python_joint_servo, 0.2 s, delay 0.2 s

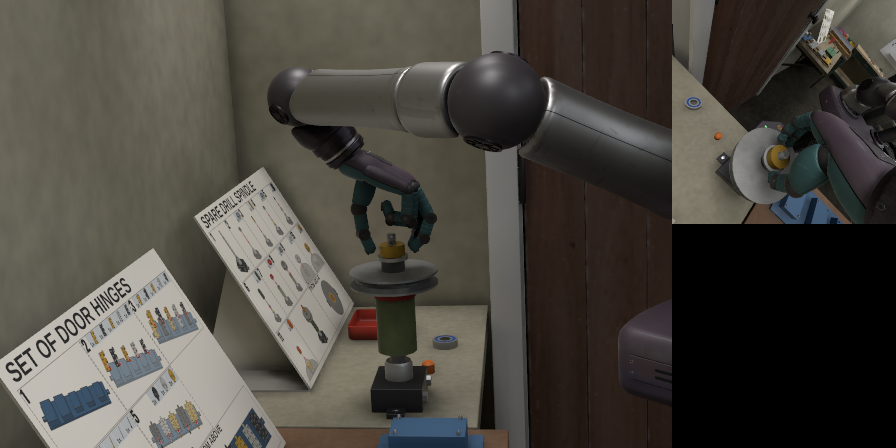R joints -65 64 -77 68 30 109 119, 494 186 228, 0 0 -100, -56 -83 0, 44, tips 15 17 124, 24 76 125, 7 76 125, -10 40 66, -22 39 59. Torso joints 674. Base. Camera -562 1080 559, 78 -59 -21, -61 -79 -7
arm.servo_j([-1.133, 1.120, -1.351, 1.185, 0.517, 1.901, 2.071])
arm.gripper.move(0.044)
arm.move_thumb(0.015, 0.017, 0.124)
arm.move_index(0.024, 0.076, 0.125)
arm.move_middle(0.007, 0.076, 0.125)
arm.move_ring(-0.010, 0.040, 0.066)
arm.move_little(-0.022, 0.039, 0.059)
torso.move(0.674)
base.move(0.000, 0.000, 0.000)

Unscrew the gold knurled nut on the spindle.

arm.servo_j([-1.132, 1.121, -1.349, 1.185, 0.517, 1.898, 2.066])
arm.gripper.move(0.021)
arm.move_thumb(0.015, 0.029, 0.124)
arm.move_index(0.024, 0.064, 0.125)
arm.move_middle(0.007, 0.064, 0.125)
